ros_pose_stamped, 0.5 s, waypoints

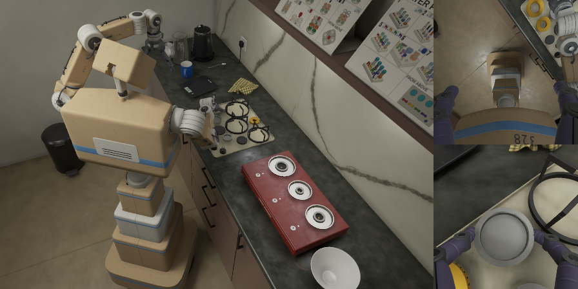R 614 -251 28, 70 -7 -71, -10 -99 0, 71, tips 0 -46 146, 0 41 146. L 347 -13 455, 0 0 -100, 0 -100 0, 126, tips 0 75 146, 0 -74 147. Base. Camera -925 -585 1333, 68 14 -72, 23 -97 3
right_pose: {position: {x: 0.6140, y: -0.2511, z: 0.0283}, orientation: {x: 0.923, y: -0.048, z: 0.382, w: 0.019}}
right_gripper: {position: 0.0712}
right_thumb: {thumb_x: 0.0000, thumb_y: -0.0465, thumb_z: 0.1459}
right_index: {index_x: 0.0000, index_y: 0.0413, index_z: 0.1464}
left_pose: {position: {x: 0.3467, y: -0.0134, z: 0.4550}, orientation: {x: -1.000, y: 0.000, z: 0.001, w: 0.001}}
left_gripper: {position: 0.1261}
left_thumb: {thumb_x: 0.0000, thumb_y: 0.0746, thumb_z: 0.1460}
left_index: {index_x: 0.0000, index_y: -0.0741, index_z: 0.1465}
base: {forward: 0.0000, left: 0.0000, turn_left: 0.000}

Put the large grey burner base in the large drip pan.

right_pose: {position: {x: 0.6092, y: -0.2573, z: 0.0830}, orientation: {x: 0.923, y: -0.052, z: 0.381, w: 0.020}}
right_gripper: {position: 0.0562}
right_thumb: {thumb_x: 0.0000, thumb_y: -0.0213, thumb_z: 0.1422}
right_index: {index_x: 0.0000, index_y: 0.0063, index_z: 0.1375}
left_pose: {position: {x: 0.3470, y: -0.0137, z: 0.4549}, orientation: {x: -1.000, y: 0.000, z: 0.000, w: 0.001}}
